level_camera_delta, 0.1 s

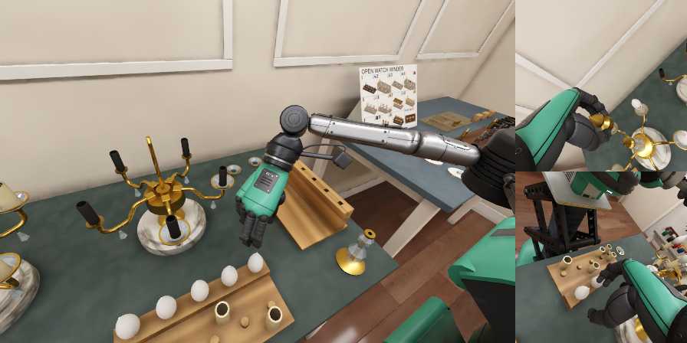R 38 361 253, 0 100 0, -53 0 -85, 49, tips 15 15 124, 24 79 125, 6 79 125, -10 40 66, -21 39 60. L -511 57 171, 0 100 0, 28 0 -96, 19, tips 15 -30 124, 24 -65 125, 6 -62 126, -10 -43 56, -22 -42 51. Base. Head -29 32. Camera 519, 5 63 77, 100 -8 0

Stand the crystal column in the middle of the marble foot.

R502501501500500500499t500500500i500500500m500501500r500500500l500500500 L503499501500500500485t501487496i499509497m500506498r500500500l501501501 B496478479
